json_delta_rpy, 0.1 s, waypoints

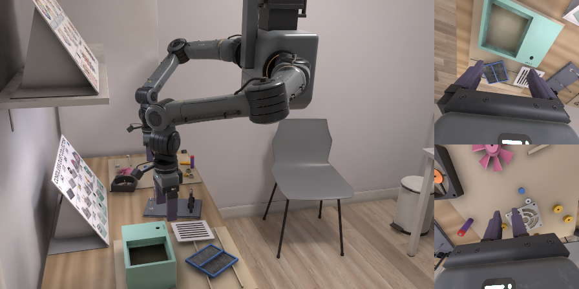R 438 -334 904, 0 0 -100, -18 -98 0, 24. L 455 370 1039, 0 0 -100, 17 -98 0, 94. Base. Camera 582 1425 1653, -24 -90 -36, -97 24 2

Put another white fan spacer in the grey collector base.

{"right": {"position": {"x": -4.9, "y": -54.8, "z": -22.9}, "rotation": {"roll": -0.4, "pitch": -0.2, "yaw": 11.6}}, "left": {"position": {"x": -0.3, "y": -0.2, "z": -0.2}, "rotation": {"roll": -0.2, "pitch": -0.2, "yaw": 0.4}}, "base": {"forward": -0.1, "left": 0.1, "turn_left": 0.0}}
